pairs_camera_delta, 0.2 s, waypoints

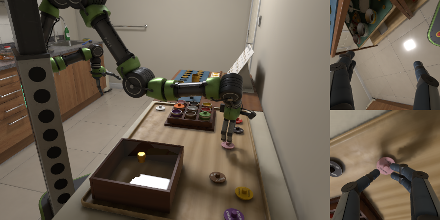R 251 107 917, -1 92 40, -48 35 -81, 23, tips 0 -20 145, 12 20 146, -12 20 146. L -354 -158 1497, 46 63 62, -69 70 -20, 126, tips 0 75 145, 12 -74 147, -12 -74 147. Base. Camera 510, 1 -92 -40

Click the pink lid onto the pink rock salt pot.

R: position x=+0 y=+16 z=+7 rotation rx=-0.1 ry=+0.1 rz=-0.1 grip=-9 thumb thumb_x=+0 thumb_y=+4 thumb_z=+0 index index_x=+0 index_y=-5 index_z=+0 middle middle_x=+0 middle_y=-4 middle_z=+0 | L: position x=+0 y=+0 z=+1 rotation rx=+0.3 ry=+0.0 rz=-0.1 | base forward=+0 left=+0 turn_left=+0.0
